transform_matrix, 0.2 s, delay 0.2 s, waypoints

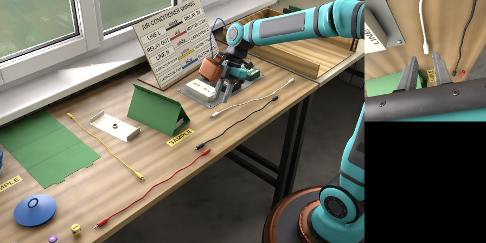R 557 -7 64, 5 43 -90, -99 11 0, 26. Base. Camera -52 1072 885, 47 -65 -60, -81 -58 0
matrix: -0.103 -0.993 0.050 0.557 -0.894 0.115 0.434 -0.007 -0.437 0.000 -0.900 0.064; gripper: 0.026
base: 0.000 0.000 0.000

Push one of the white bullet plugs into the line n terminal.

matrix: -0.107 -0.993 0.056 0.555 -0.888 0.121 0.443 -0.005 -0.447 -0.002 -0.895 0.059
base: 0.001 0.000 0.000
